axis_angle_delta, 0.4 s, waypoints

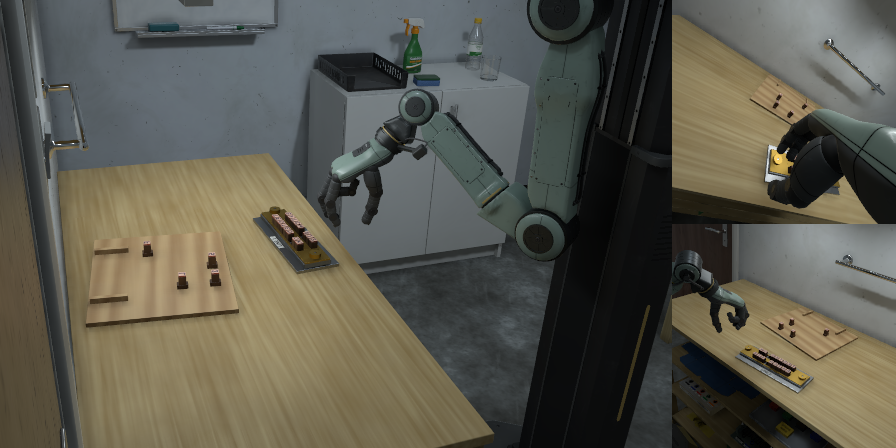R 376 -201 130, 1 -1 -100, 99 -17 1, 44, tips 19 24 149, 31 88 150, 8 88 150, -14 48 79. Base. Camera 795 1110 774, -26 -86 -43, -96 26 4

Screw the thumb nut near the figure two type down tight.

position: -0.7 0.4 -0.2; rotation: 0.54 0.40 0.74 1.2; gripper: 4.5; thumb: 0.0 0.0 0.0; index: 0.0 0.0 0.0; middle: 0.0 0.0 0.0; ring: 0.0 0.0 -0.1
base: 0.0 0.0 0.0
